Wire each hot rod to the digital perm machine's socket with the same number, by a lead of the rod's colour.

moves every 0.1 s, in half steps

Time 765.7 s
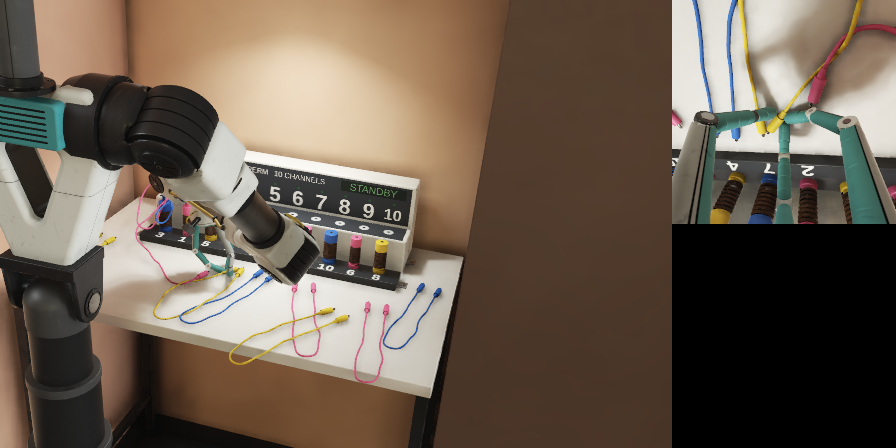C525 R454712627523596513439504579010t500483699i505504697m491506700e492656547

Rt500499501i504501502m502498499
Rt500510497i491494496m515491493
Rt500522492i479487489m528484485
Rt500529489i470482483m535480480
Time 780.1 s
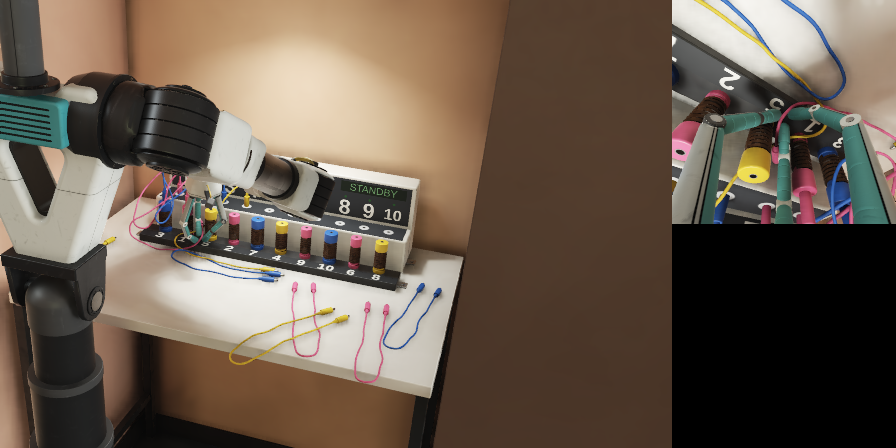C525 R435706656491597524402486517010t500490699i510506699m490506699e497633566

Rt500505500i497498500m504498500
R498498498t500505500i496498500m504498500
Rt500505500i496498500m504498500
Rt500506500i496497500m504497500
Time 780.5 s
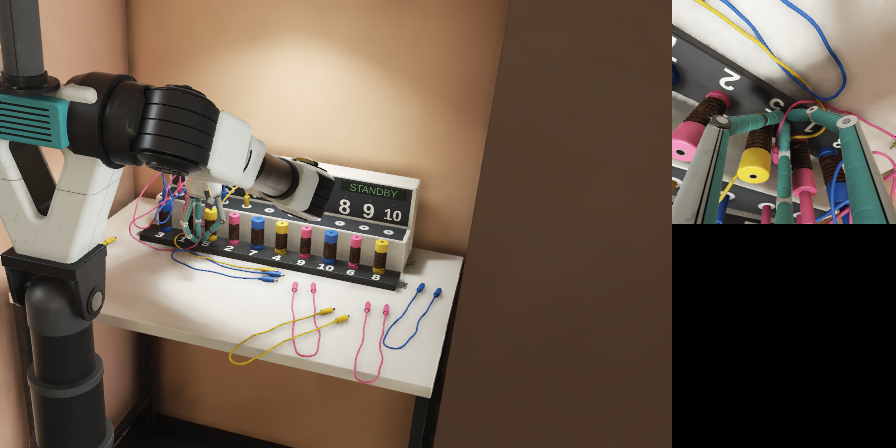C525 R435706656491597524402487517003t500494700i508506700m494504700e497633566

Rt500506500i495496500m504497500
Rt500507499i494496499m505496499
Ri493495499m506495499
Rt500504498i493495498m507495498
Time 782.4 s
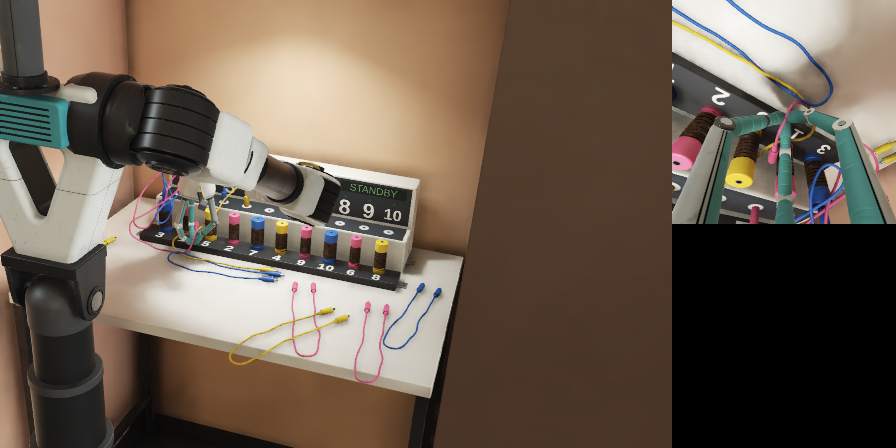C525 R432704646491597523402487517000t500497701i505505701m496505701e501634562

R486484427492506497500
R493488423490506497500
R497492419490506497500
R503496416490506497500
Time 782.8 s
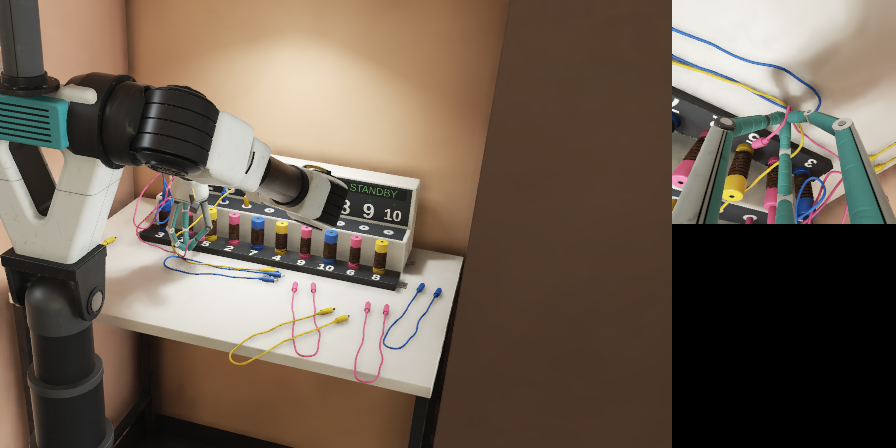C525 R431702634493598519403489521000t500497701i505505701m496505701e504635559

R505500416490506497500
R509504414490506497500
R509508416488506497500
R509512422490506497500
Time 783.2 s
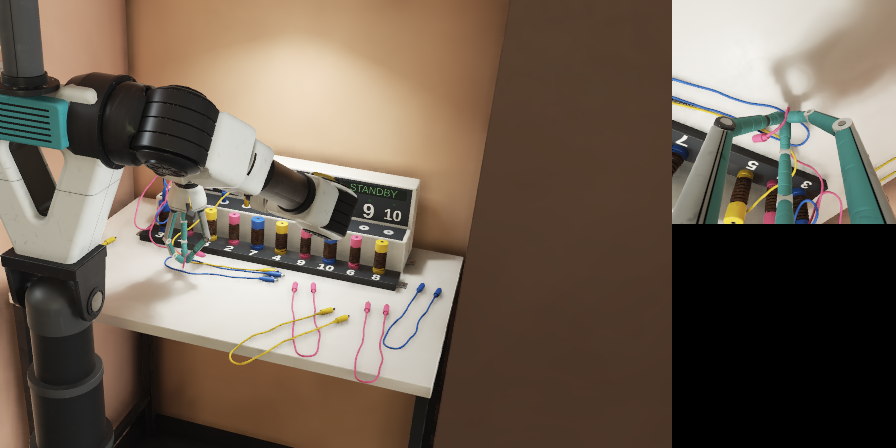C525 R433703619495599514404492525000t500497701i505505701m496505701e509637554

R508516428490506497500
R508522434490506497500
R509526437492506497500
R509530439492506497500
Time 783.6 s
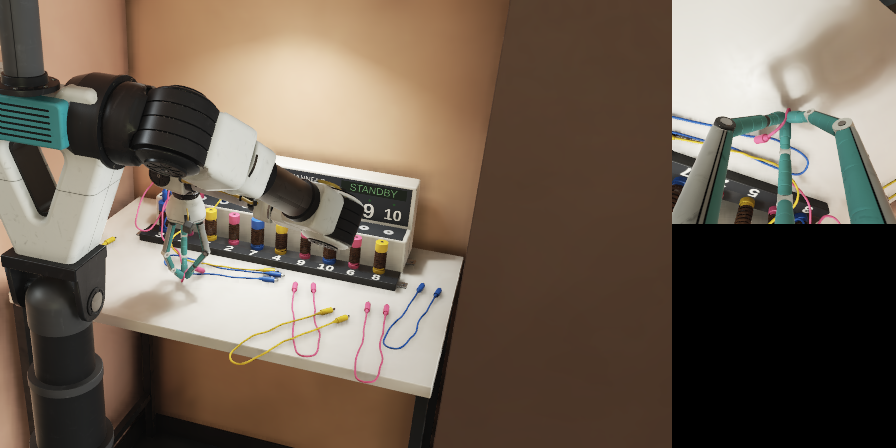C525 R435707607497600509404494529000t500497701i505505701m496505701e511639549

R509530443492504497500
R506524452494504497500
R505518466496502498500t500509497
R503510488498502498500t500501498i498496497m502497497
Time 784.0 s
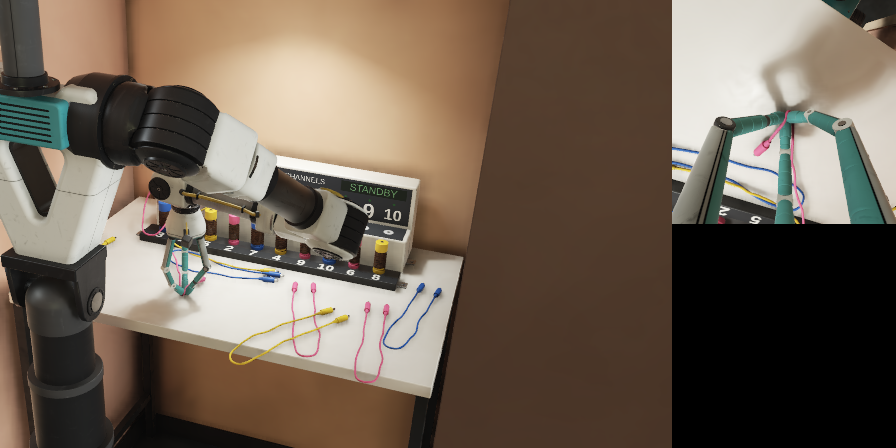C525 R436711599498600506405496531000t500497701i505506701m495505701e513641544

R504504504t500486499i511503498m489504498
Rt500476499i519508499m481509499
Rt500499500i501498501m500500501
R498490502t500504500i499498501m503499501
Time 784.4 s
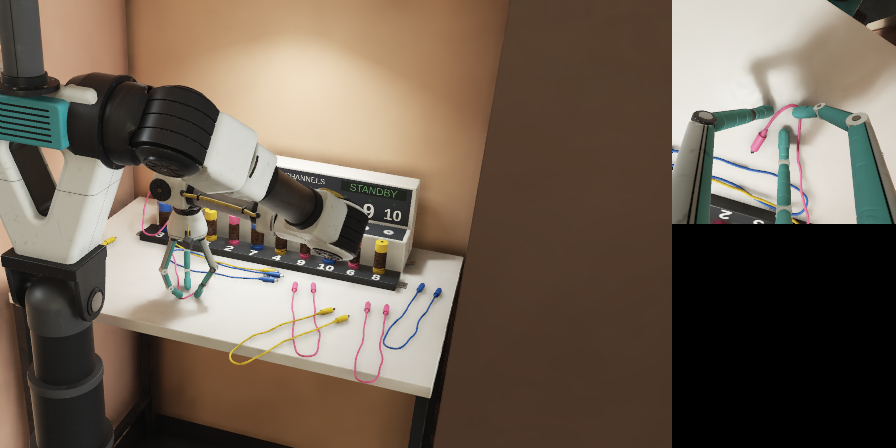C525 R437712600499600505405497532027t500480700i516510699m482510700e513641544

R496480500t500501500i501499501m501499500
R496462500t500487499i511505499m490505499
R498448500t500487499i514507499m489506499
R498438500t500493500i508505500m493504500
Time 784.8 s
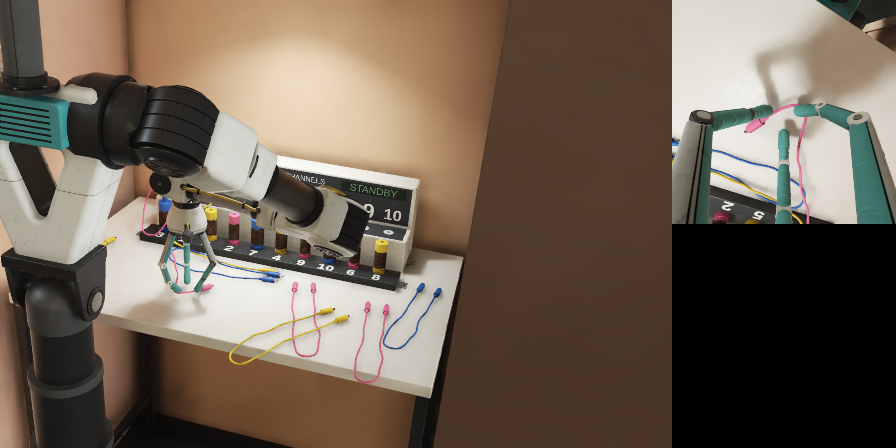C525 R437707600499600505405497532035t500475699i521512699m480511699e514640545

R498436498
R498446498i499500500
R498460498e509478511
R498478500
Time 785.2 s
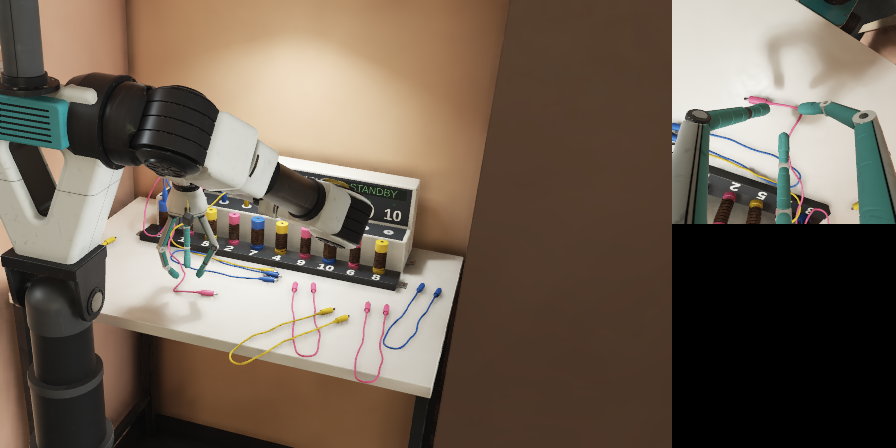C525 R437698600499600505405497532041t500473700i523514699m477513700e515636548

hold
hold
R496498498
hold
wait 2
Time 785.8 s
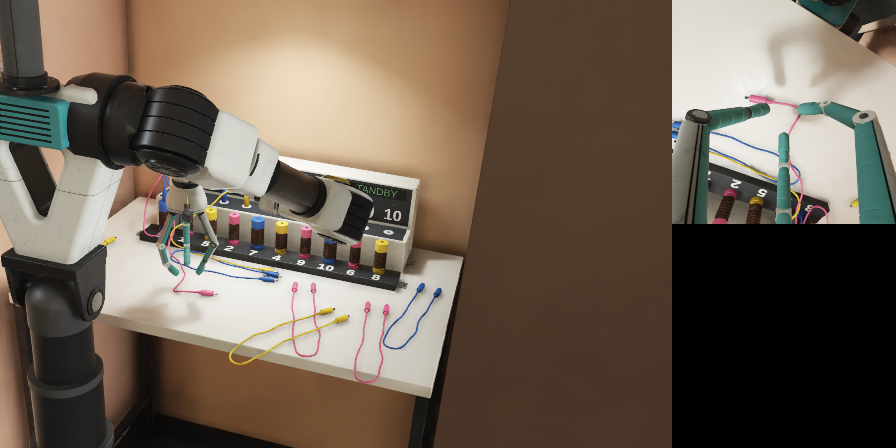C525 R437697600499600505405497532041t500473700i523513699m477513700e515635548

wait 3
R483500513t500505500i496498500m505497500
R463500529502498498500
R429502558506498497500t500505500i496498500m505498500
R403502582508496495500i499499500
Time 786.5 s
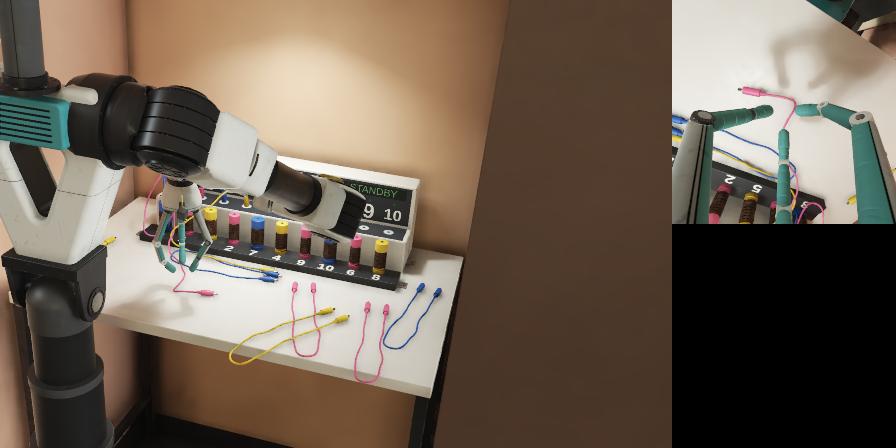C525 R432697604499600506405497531031t500478700i519511699m482510700e510636553

R383504598511496493500t500509497i490494497m511494496
R376502606513496493500t500501500i499499500m500499500
R374502608513496493500i500500501m498501501
R374502608513496493500
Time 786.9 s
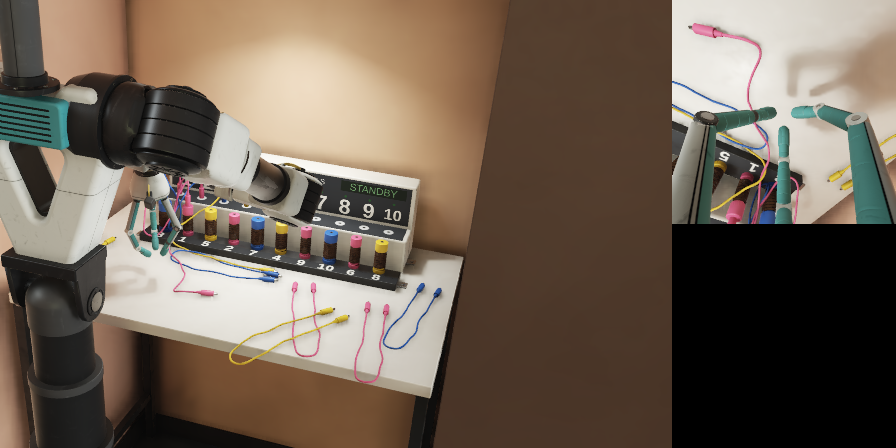C525 R413698622503599512404500529024t500481699i516509699m485509699e489637568

R374502606513496493500
R374504606513496493500
R374502606515496493500
R379504602515496493500m499500500
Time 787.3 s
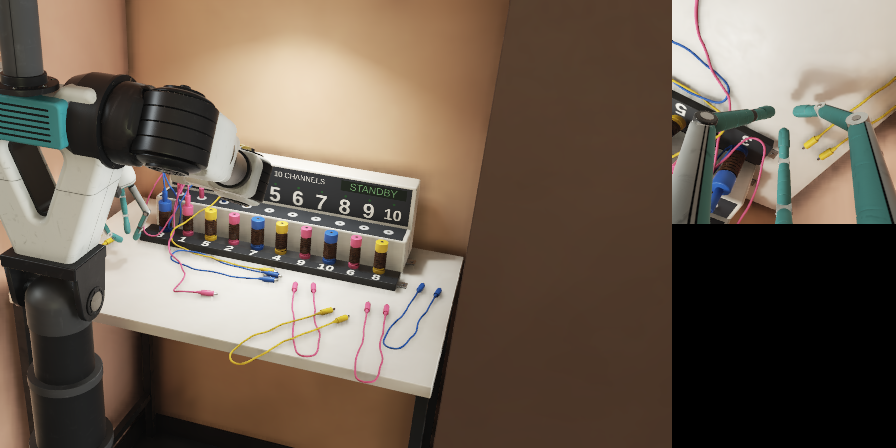C525 R392699641507598518404502527026t500480700i517510700m483510700e464633579

R396518585512496495500
R422534566510498497500
R454542540
R478538518
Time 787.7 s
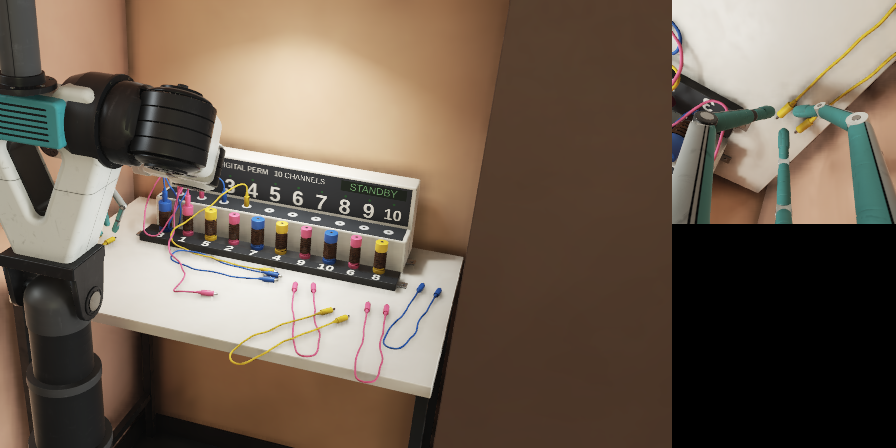C525 R378704654510597523403504526027t500480700i517510700m483510700e444629581

R494524505
hold
R500502498
hold
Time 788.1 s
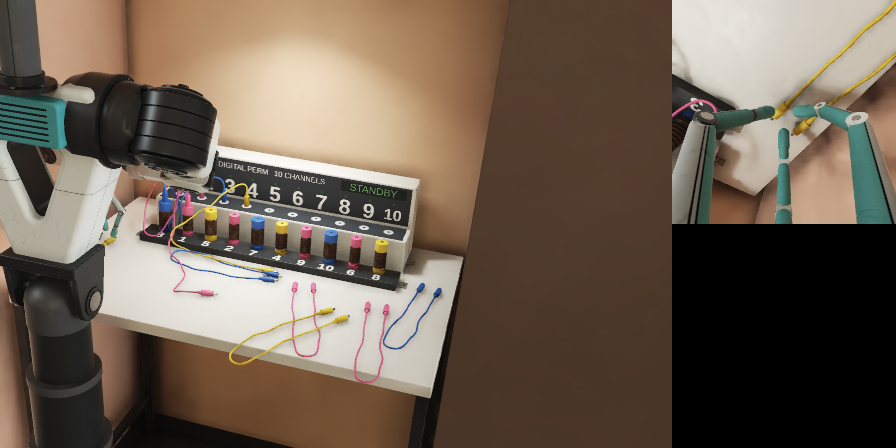C525 R377707655509597524403503526027t500480700i517510700m483510700e442630581

hold
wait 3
R500498498
R502498498
hold
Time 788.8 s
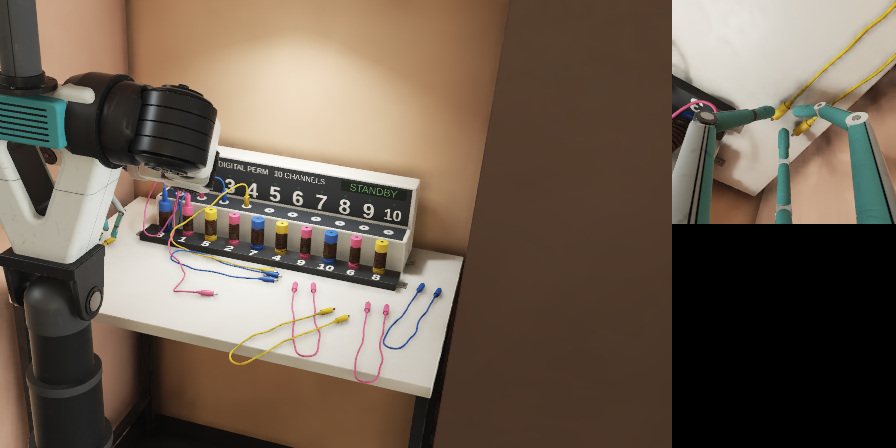C525 R377707655509597524403503526027t500480700i517510700m483510700e442630581

hold
hold
R498506498
R498516498500502498500e490498499
R496532498500506498500
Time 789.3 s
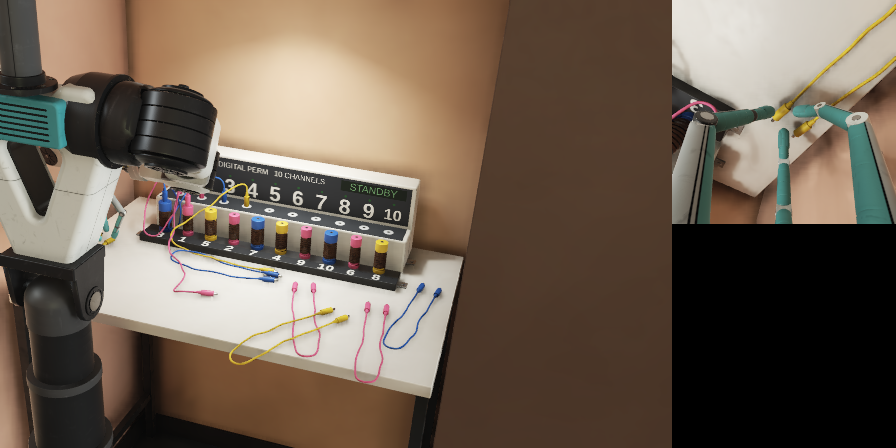C525 R377708655510597524403503526027t500480700i517510700m483510700e442630581

R496542498500510500500
R496542498
R496534498500508500500t500503500i499500501m503499500
R502530502t500505500i500501503m505497500
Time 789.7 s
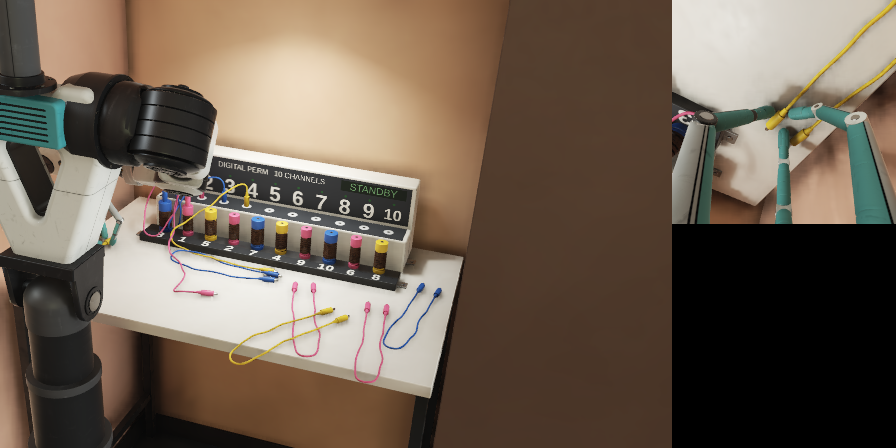C525 R376712654511597524405503530022t500480699i512506696m483510700e439631580

hold
R502528502i502501503m505497499
Rt500504501i502500503m505497500
Rm505498500
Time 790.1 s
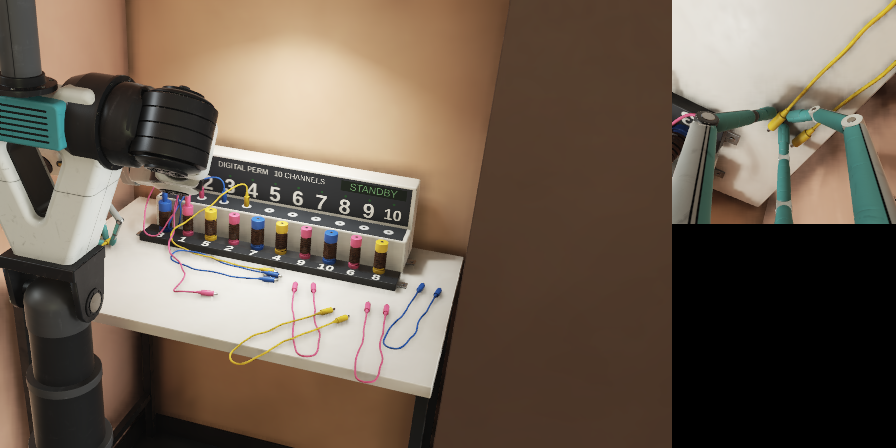C525 R377712654512597523405504531013t500483699i508506697m490506699e437631579

Rt500500501i502500503m504498500
Rt500499500i501499502m500500499
Rm499500500
Rt500511497i494495498m513492495
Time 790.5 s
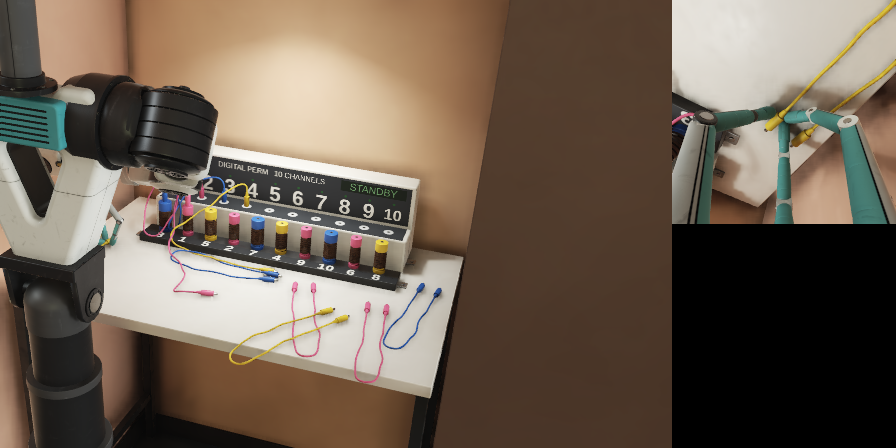C525 R376713654512596523405505531011t500482698i505504697m491505699e436631579

Rt500522493i482488491m527484487
Rt500531488i471482483m536479479
Ri472483484
hold
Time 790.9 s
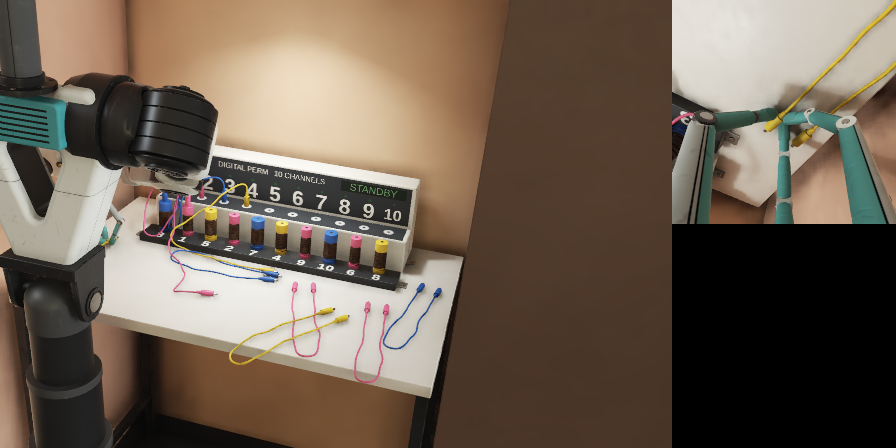C525 R377713655512596524405504532004t500484697i503503696m495503697e437631579

Rt500528490m533480481
hold
hold
R500516498
R500506498
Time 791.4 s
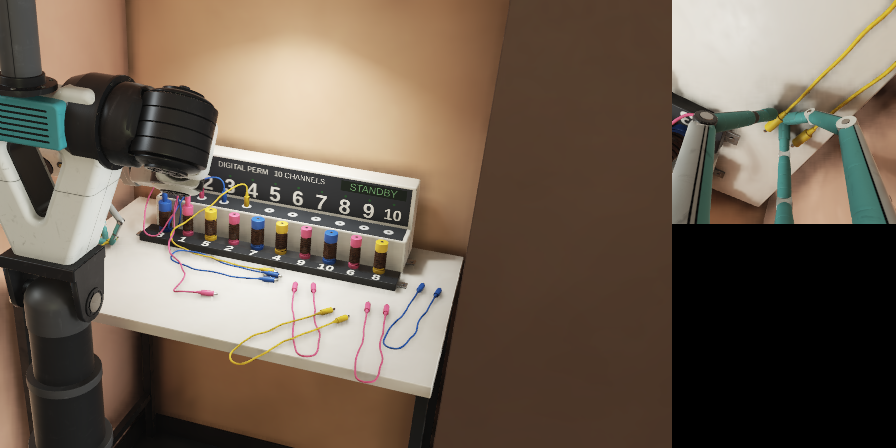C525 R377713655512596524405504532004t500485697i503503696m495503697e437631579

R500486498
R498468498
R498458498
R498458498t500520493i481487490m525484486
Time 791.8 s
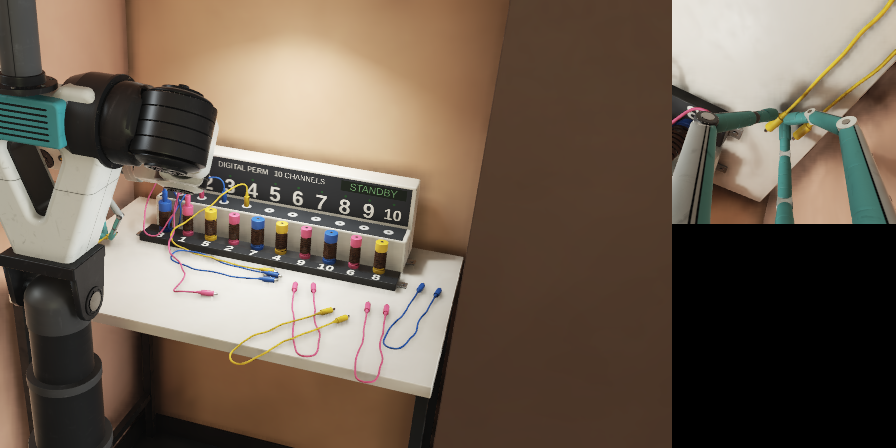C525 R377709655511597523405504531004t500485697i503503696m495504698e439630580

R500474496t500518494i483488491m523485488
hold
R498494498t500519494
hold
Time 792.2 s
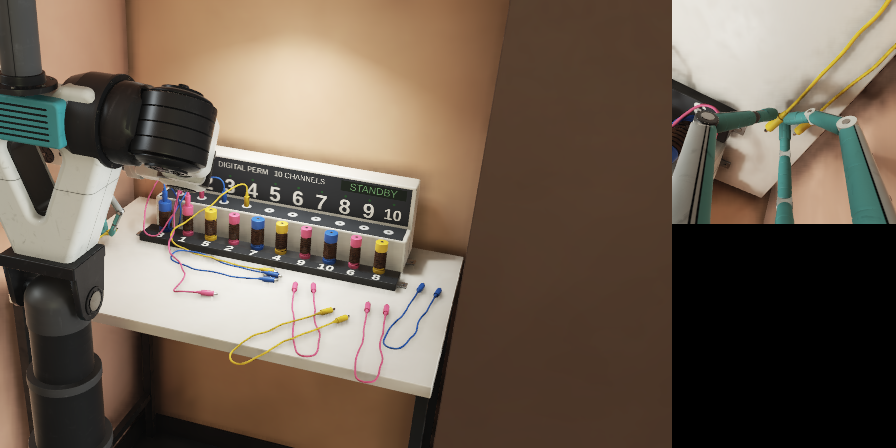C525 R377706655511597523405504532005t500485698i503503696m495504698e441630581

hold
hold
R497478492506510503500
R496452482514522505500
R493410465527542512500e548510500
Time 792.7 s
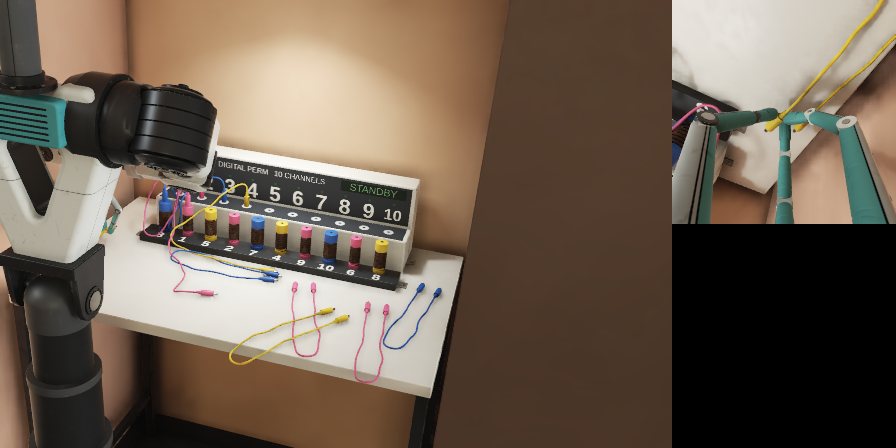C525 R376704654511596525407501536005t500485698i503503696m495504698e442630581

R498380450538558519500
R520370429548574530500t500522492i479487489m527482485
R550382412553582537500t500525491i476485487m530480483
R587414399555582543500t500528489i473483484m533478480
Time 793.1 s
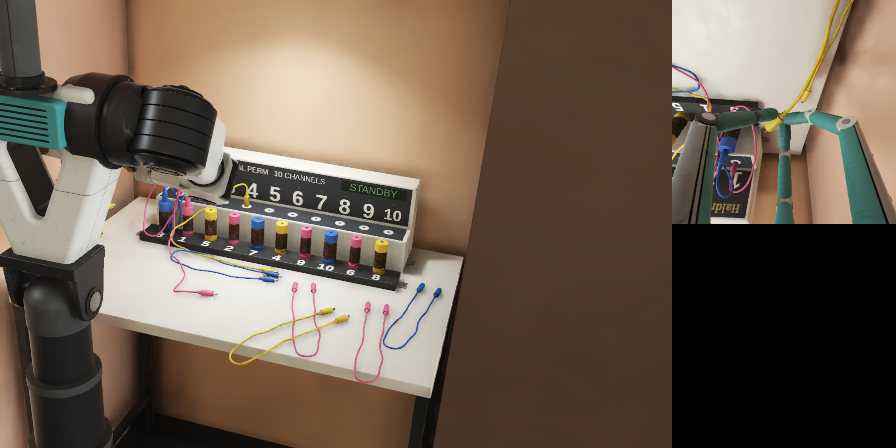C525 R379683645510589544428476565004t500485698i503503696m495504698e454636578

R616446394552576545500
R634472393550570548500
R640486392548564550500e631588375
R640490392548560552500e632574361
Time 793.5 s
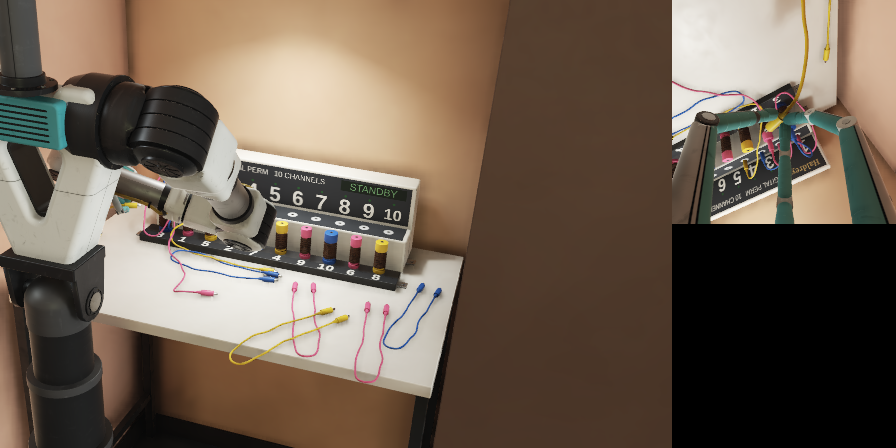C525 R396676631510577563465444575004t500485698i503503696m496504698e474652561

R638490391545556556500e634560345
R636490393545554558500e637546329
R635492399547550562500e641522311
R641492424548552570500e643492304
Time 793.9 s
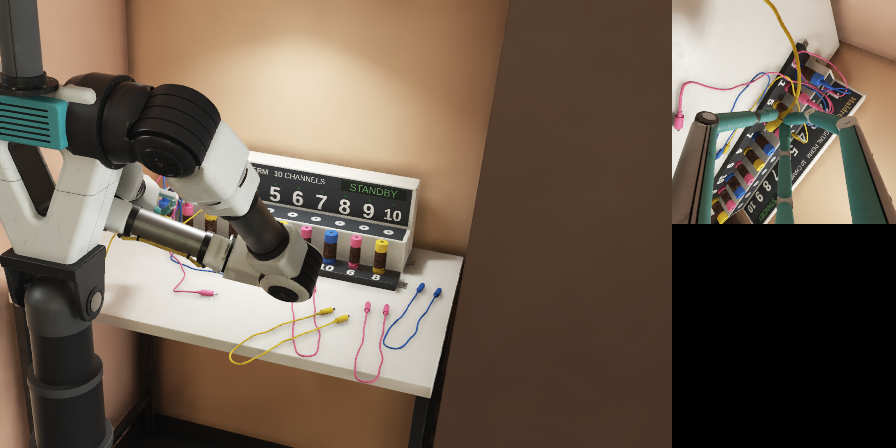C525 R423673613509560580517420558004t500485698i503503696m496504698e497661534

R644492460550552575500e636464317
R630492523544550572500e599458376
R610496580537548563500e555470443
R590498624529544559500t500525490i476486487m529479482e516488495
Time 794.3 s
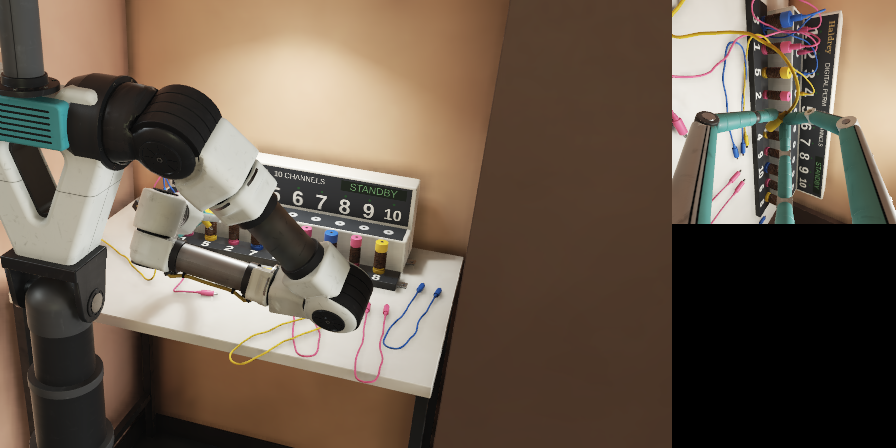C525 R444671611512544589558424529004t500485698i503503696m496504698e515656510

R580500643527542555500t500519494i483490492m523483488e496500520
R578500647528538553500t500522492i480487489m526481485e485506529
R578500647528536553500t500525490i476484486m530479482e477510534
R580500645530534553500t500528488i473483484m533477479e470514540
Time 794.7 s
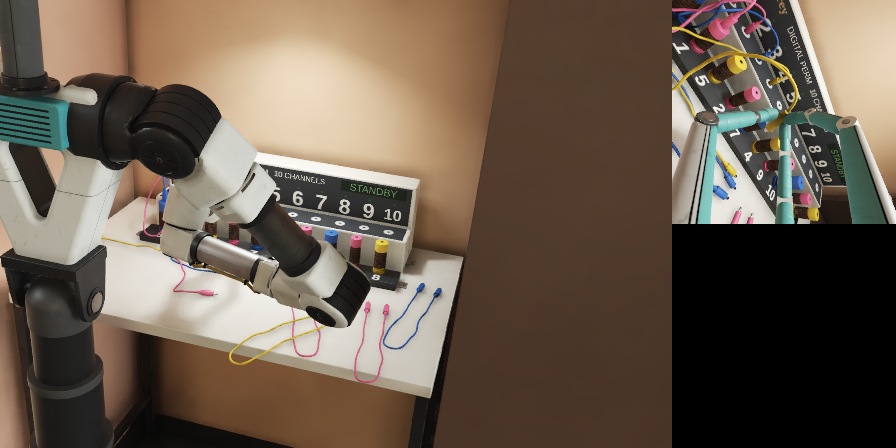C525 R459670634521534591584445501005t500485698i503503696m495504698e513657515

R576500643530532553500e453526538
R563510626526528544500t500528489e432542526
R551520607521520534500e414552517
R535534583512512521500e413552507
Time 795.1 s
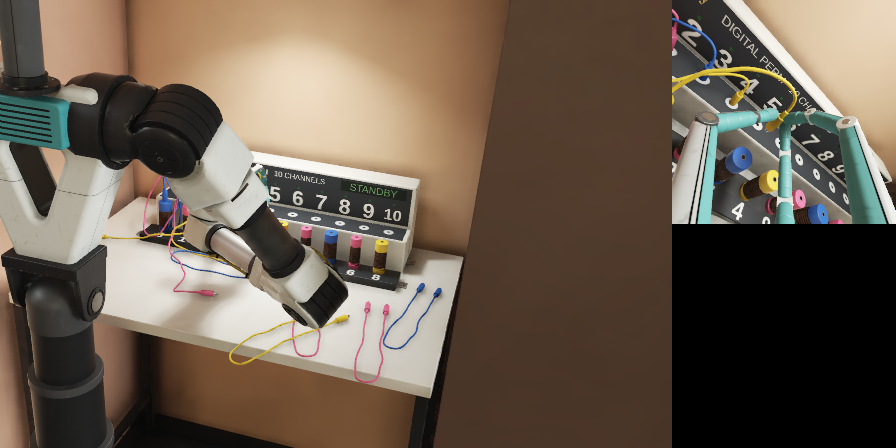C525 R473671660530526592594475477004t500486697i503504696m496504698e502663521

R526540567e419544505
R516538548e437532505
R507530533t500524490i477485487m529479482e455520504
R503518516t500519493i483489491m522482487e476510502
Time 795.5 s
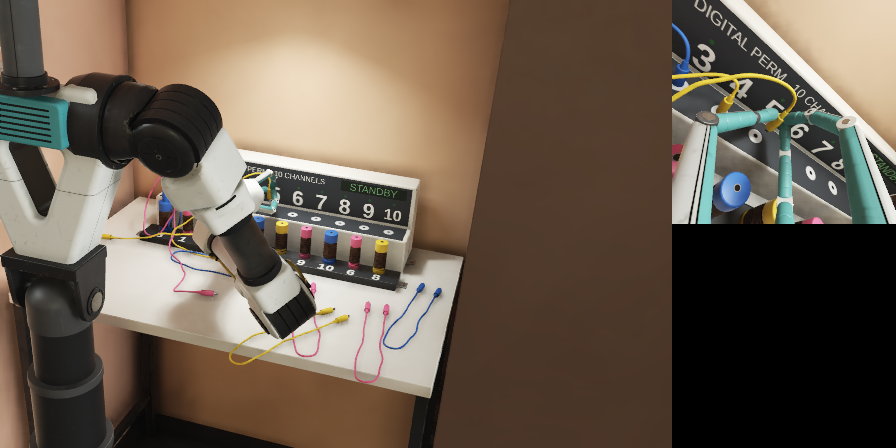C525 R477678670531525592594480474004t500485697i503504696m496504698e491669522

hold
Ri483488491
hold
hold
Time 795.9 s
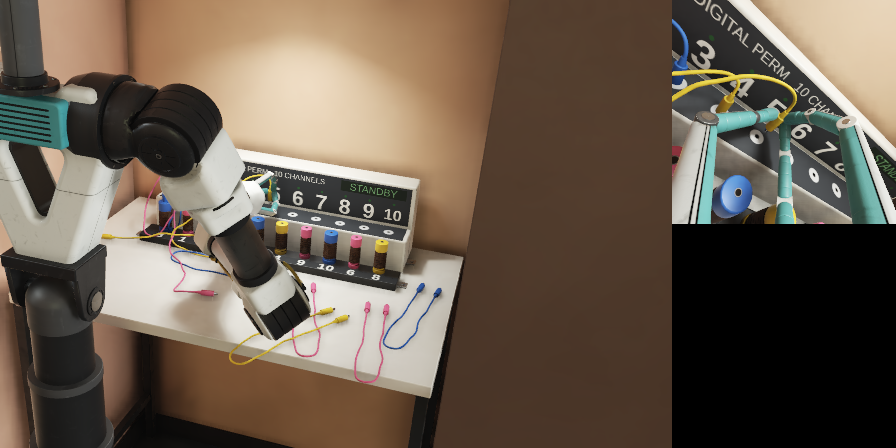C525 R477679671531525592594480474005t500485697i503504696m495504698e489669522

hold
R496496500
R494494499
hold
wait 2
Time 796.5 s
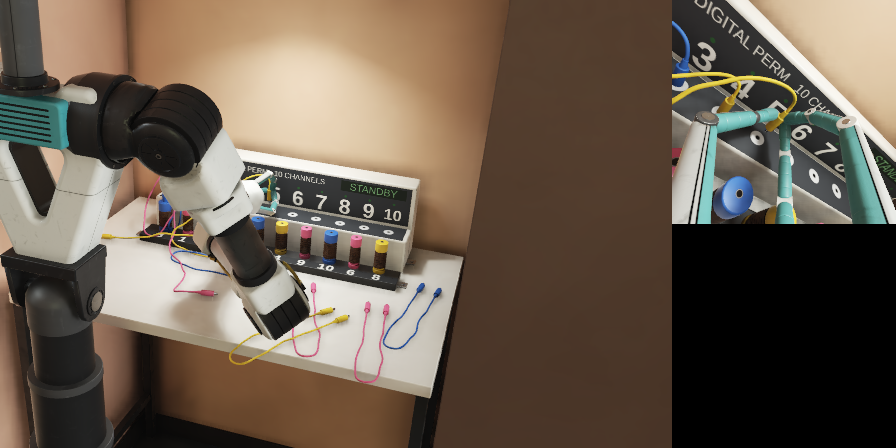C525 R477678671531525592594480474005t500485697i503504696m495504698e489669522

hold
R498504500
R498512500e484510495
R498522500e475514490
R498528500e469516487
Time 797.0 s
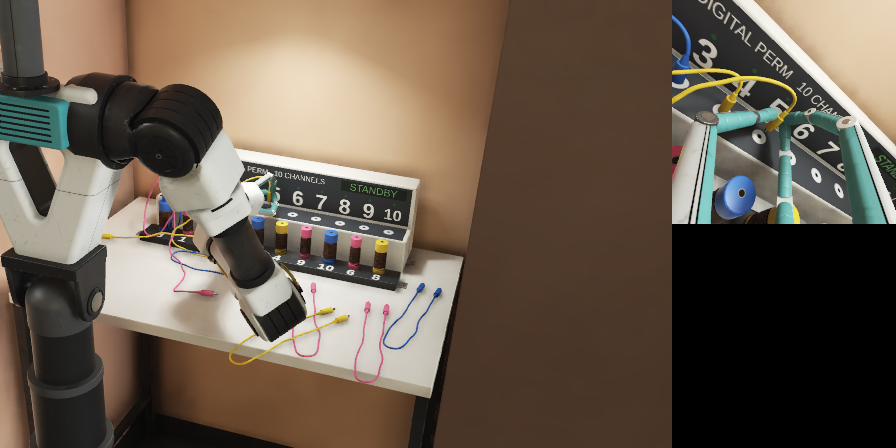C525 R477680671531525592594480474005t500485697i503504696m495504698e487671522

R498530498e471514487
R498526500e473514490
R498522498e475512490
R496516498t500521493i481487490m524481486e477510492
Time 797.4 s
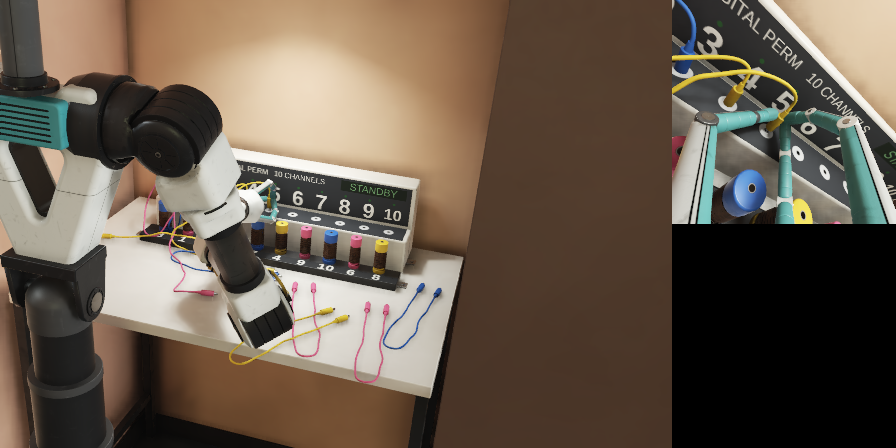C525 R477684672531525592594480474005t500485697i504504696m496504698e482673520

Rt500523491i476485487m527479483e485508493
Rt500526490i473483485m530477481
Rt500528489i471483484m531476480
Rm530476480
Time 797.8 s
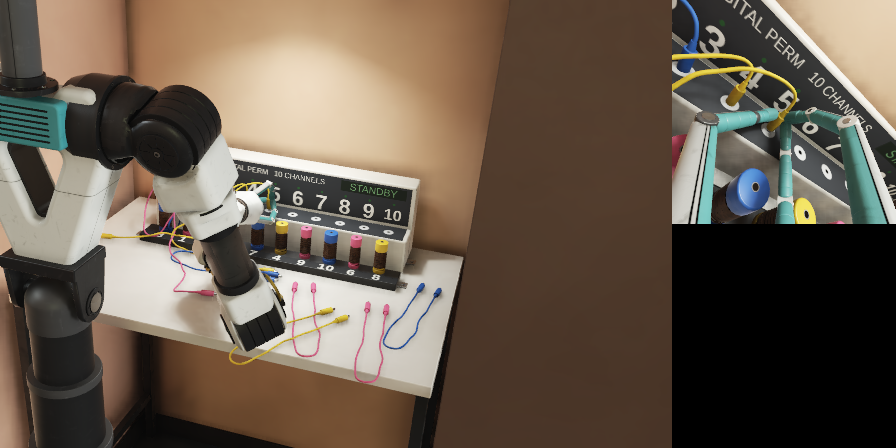C525 R477685671531524592594480474004t500485697i504503696m497504698e480674519

hold
hold
R504514496t500535484i462479476m538471472
R508518497t500537483i460478474m540470470
R508522497m540469469
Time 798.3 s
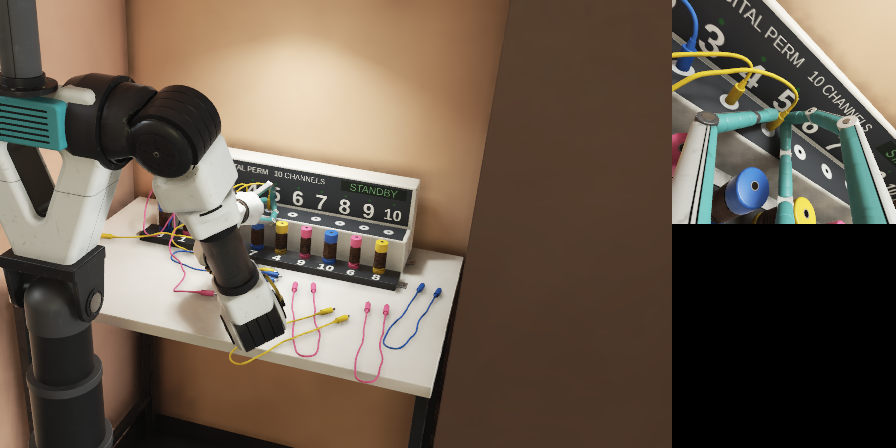C525 R477685671531524592594480474004t500486697i504504696m497504698e480674519

R506524497t500537483i460477474m541469469e487506491
R504526498e477508490
R504524498e473510490
hold
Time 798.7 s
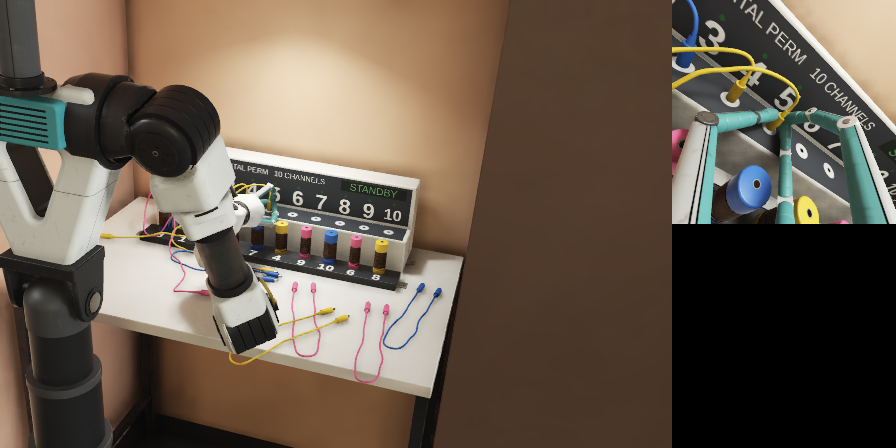C525 R477686671530524592595480474004t500486697i504504696m497504698e477675518

R504524496
Rt500536483i461476474m542473470
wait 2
R504510496t500533486i464477477m539474473
R504498496t500525490i473483485m529480482
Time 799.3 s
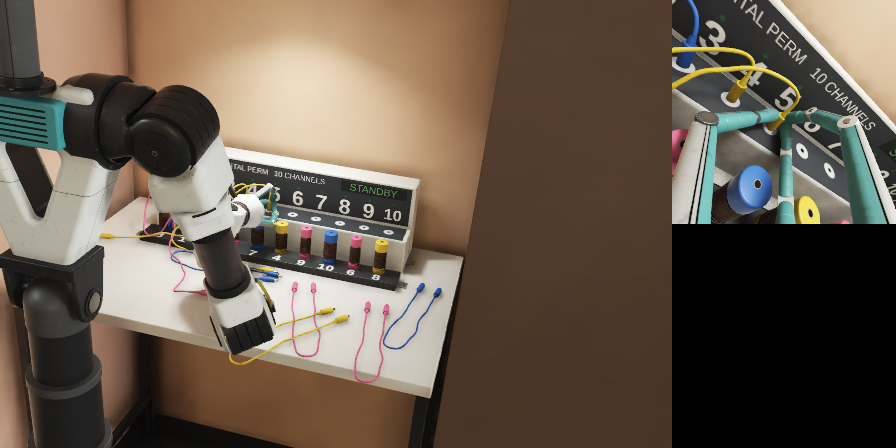C525 R477687671530523592595480474004t500486697i504504696m498505698e476675518

R504496496t500509497i490494496m511493495
Rt500500499i501500500m500501500
Rt500499500i502501500m500501500
Ri502501500m500501499
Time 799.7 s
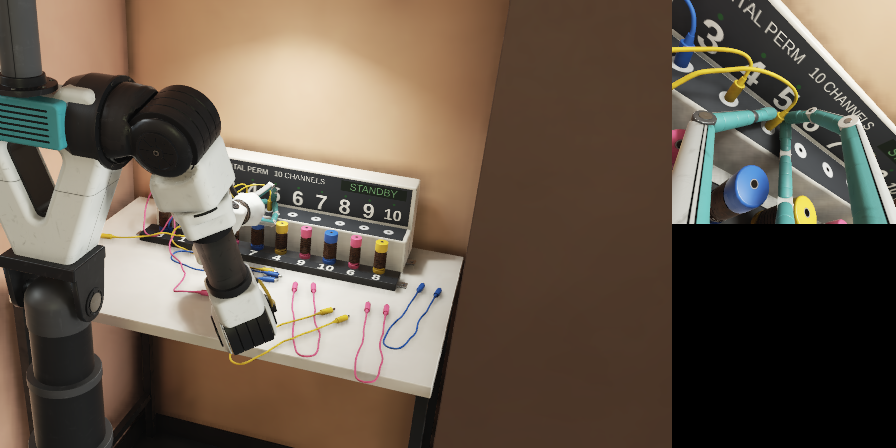C525 R478686671531525592594480474009t500482697i506504696m495505699e476675518

Rt500500499i502501500m499501499
R500498496t500501499i501501500
R497494490
R494488479t500501500i501501500m499502500
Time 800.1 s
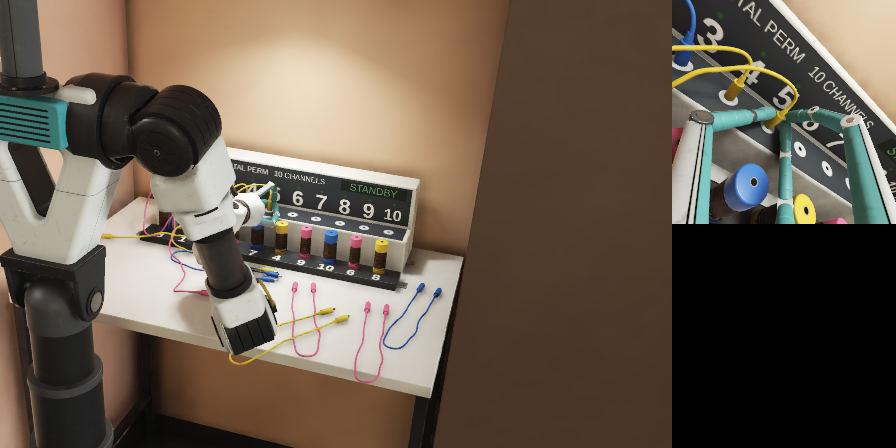C525 R478686671531525592594480474011t500481697i507506697m494506698e476676517

R487480461m499502501
R477470440e510506455
R466462409i502501500m498501500e510508429
R456454380498500500500t500499501i506503501m492503500e510508409
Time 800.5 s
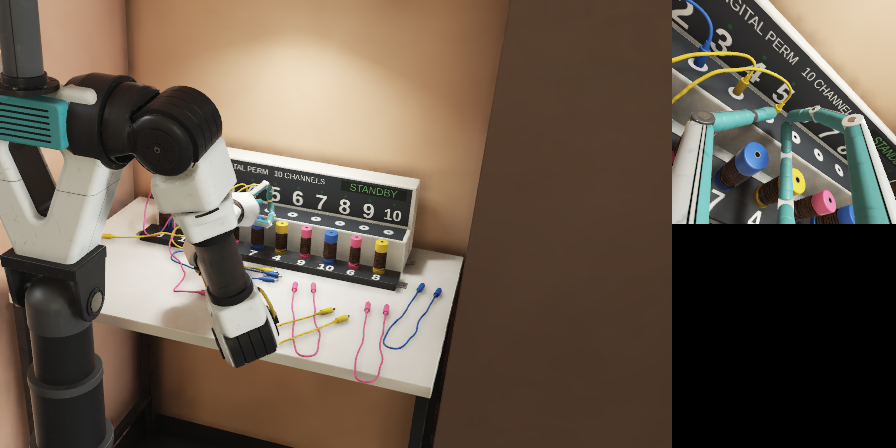C525 R475682662531525592594480474013t500482697i509506697m493508698e477677510

R454450358484502505500t500499502i507503502m491503501e510504407
R451450345467502511500i506502502m492502501e509502424
R451454343452500516500t500499501e502500452
R451462347444500519500i502501501e488504479
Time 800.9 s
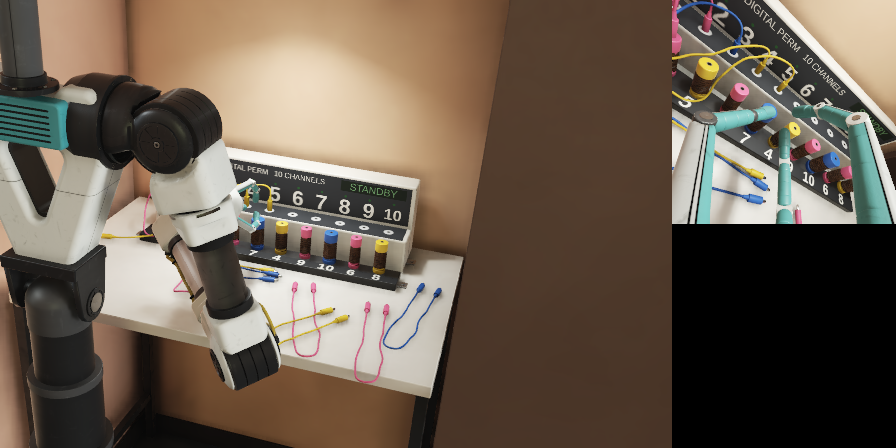C525 R467675634529543585596482477025t500481699i516509699m484510699e478677496

R459470370448498516500e480506500
R468478403459500513500e477506512
R481488444475500506500e483504513
R488494475488500503500
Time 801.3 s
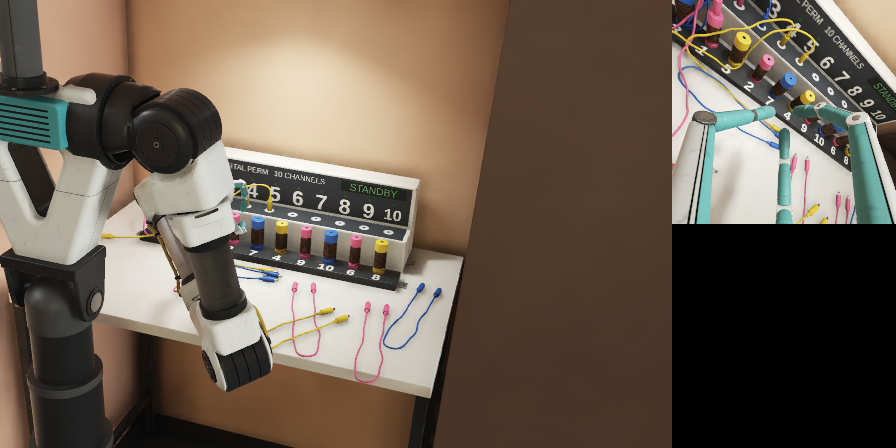C525 R462673618525562575597484481026t500480699i517510699m483510699e475678496

R495498492
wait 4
R498498500
hold
R500498500
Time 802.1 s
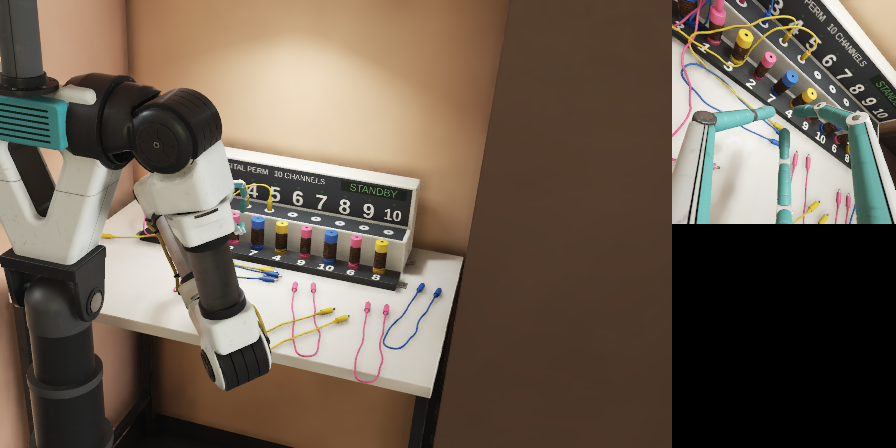C525 R462673617524563573597484482026t500480699i517510699m483510699e475678497

hold
hold
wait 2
R496498500
R492500501498498498500
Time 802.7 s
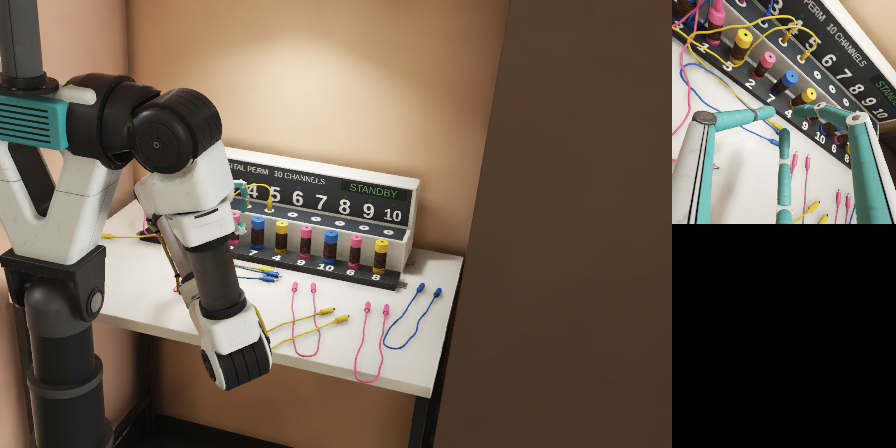C525 R462673617524563573597484482026t500480699i517510699m483510699e475678497

R483500507498492496500
R475500514497484492500
R464498523495476488500e506498523
R453498528493466483500e505496533
